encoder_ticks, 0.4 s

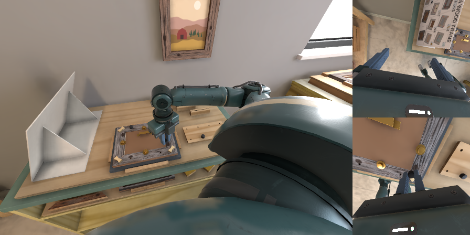R joints 50 64 -58 123 74 -95 55, 365 -273 84, 0 0 -100, -4 -100 0, 16. L joints 112 36 -79 60 96 -99 -6, 596 253 413, 29 -19 -94, -56 -83 -1, 110. Torso joints 447. Base. Head -45 42. Camera 88 -59 522, 52 -53 -67, -71 -71 0
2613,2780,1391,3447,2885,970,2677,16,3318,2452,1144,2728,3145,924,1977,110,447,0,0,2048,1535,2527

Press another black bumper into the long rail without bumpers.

2679,2563,1357,3367,2843,878,2780,0,3318,2452,1144,2727,3145,924,1977,110,448,0,0,2048,1537,2527
